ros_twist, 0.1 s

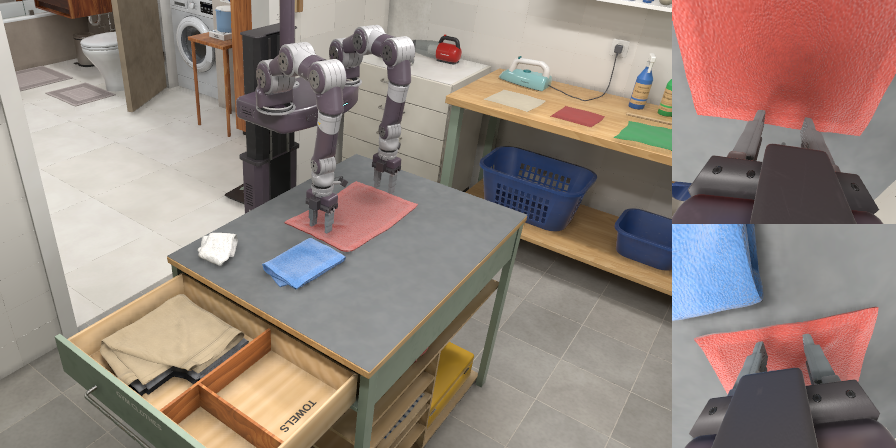R 337 -277 880, -1 0 -100, -100 0 1, 52. L 341 87 880, 0 0 -100, -100 1 0, 53. Base. Camera 1362 -1584 1911, -51 69 -52, 79 61 4

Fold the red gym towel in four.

right_twist: {linear: {x: 0.005, y: -0.002, z: -0.060}, angular: {x: 0.00, y: 0.00, z: 0.00}}
right_gripper: {position: 0.052}
left_twist: {linear: {x: 0.001, y: -0.007, z: -0.060}, angular: {x: 0.00, y: 0.00, z: 0.00}}
left_gripper: {position: 0.052}
cmd_vel: {linear: {x: 0.000, y: 0.000}, angular: {z: 0.00}}
